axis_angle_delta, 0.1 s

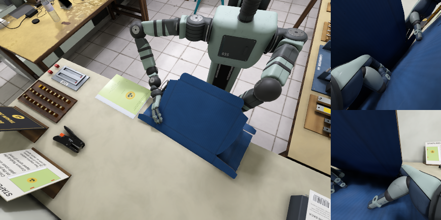R 465 -246 829, 40 76 -52, 91 -24 34, 81, tips 14 -10 103, 18 89 104, 3 91 105, -10 95 100. L 470 -119 809, 60 -41 -69, -57 39 -72, 0, tips 17 -37 67, 14 -40 105, 5 -36 63, -9 -34 56. Base. Camera 821 -71 1606, -44 -21 -87, -33 94 -6

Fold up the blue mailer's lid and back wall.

right position: 0.1 0.0 0.3; rotation: 0.29 0.96 0.00 6.3; thumb: -0.7 -0.2 -0.2; index: 0.0 0.0 0.0; middle: 0.0 -0.7 0.1; ring: -0.1 -1.9 0.4
left position: 0.3 0.0 -1.3; rotation: 0.72 -0.70 0.03 0.7; thumb: 0.1 0.1 0.1; index: 0.3 1.3 -0.6; middle: 0.0 -0.1 0.0; ring: 0.0 0.1 0.0
base: 0.0 0.0 0.0
